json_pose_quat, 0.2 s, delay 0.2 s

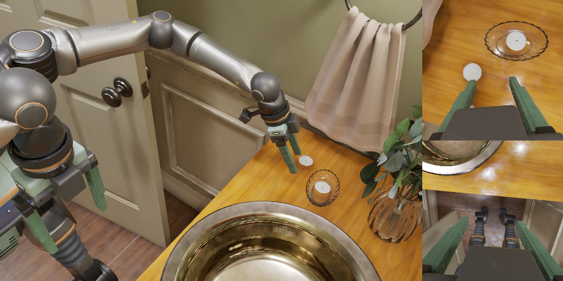R 408 50 297, 0 0 -100, 0 -100 0, 80. L 518 573 53, 39 15 -91, 35 -94 0, 55. Camera 756 -77 779, -44 56 -71, 79 61 0
{"right": {"position": [0.408, 0.050, 0.297], "rotation": [0.000, -1.000, 0.000, -0.001], "gripper": 0.080}, "left": {"position": [0.518, 0.573, 0.053], "rotation": [0.041, -0.961, -0.173, -0.213], "gripper": 0.055}}

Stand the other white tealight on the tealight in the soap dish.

{"left": {"position": [0.524, 0.615, 0.064], "rotation": [0.040, -0.961, -0.173, -0.213], "gripper": 0.060}}
